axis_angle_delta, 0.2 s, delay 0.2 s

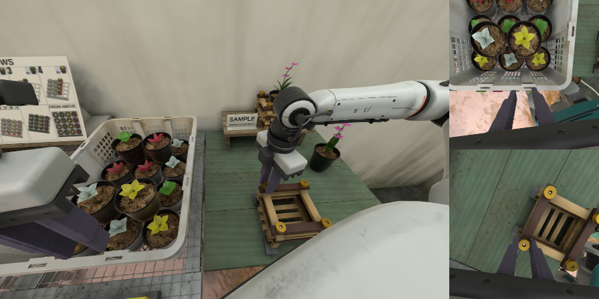R 317 -271 912, 0 -1 -100, -100 9 0, 24. L 300 119 1049, 0 0 -100, -24 -97 -1, 35. Base. Camera 144 -38 1304, 65 -33 -68, -45 -89 0

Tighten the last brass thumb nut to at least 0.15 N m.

right position: 0.0 0.0 0.0; rotation: 0.00 0.00 1.00 28.5; gripper: 3.9
base: 0.0 0.0 0.0
